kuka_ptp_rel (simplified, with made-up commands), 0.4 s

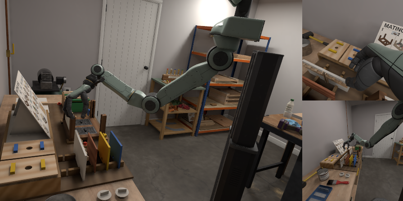R joints -7 39 76 40 -96 -24, 680 242 231, -30 25 -92, 63 77 0, 31, tips 19 31 149, 27 81 150, 5 81 149, -16 81 145. Torso joints 780. Base. Camera 51 1105 679, 28 -92 -29, -93 -33 15

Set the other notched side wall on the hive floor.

PTP_REL {A1 -2.14, A2 -6.61, A3 -0.09, A4 10.77, A5 3.81, A6 7.14}
GRIP(30.5)
